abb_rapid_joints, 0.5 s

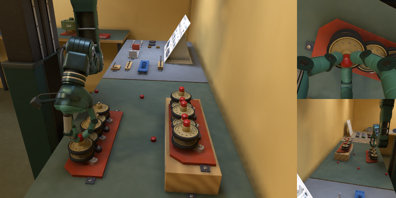R joints 77 -15 136 -12 -83 -164, 115 -255 97, 0 0 -100, 11 99 0, 15, tips 0 -15 152, 13 8 152, -15 9 152. Torso joints 725. Base. Camera 356 -786 500, -7 89 -46, 100 9 2
MoveAbsJ [77.1,-14.6,136.1,-12.2,-83.3,-163.5], vmax, fine, tool0;
g_MoveTo 14.8;
Set_thumb [0.0,-15.0,151.7];
Set_index [13.1,7.5,152.3];
Set_middle [-14.7,8.5,152.3];
Set_torso [725.1];
Set_base [0.0,0.0,0.0];

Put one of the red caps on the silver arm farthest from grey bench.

MoveAbsJ [77.2,-14.6,136.0,-12.2,-83.1,-163.5], vmax, fine, tool0;
g_MoveTo 23.0;
Set_thumb [0.0,-18.6,151.9];
Set_index [17.5,10.0,152.4];
Set_middle [-17.8,10.1,152.3];
Set_base [-0.1,0.0,0.0];
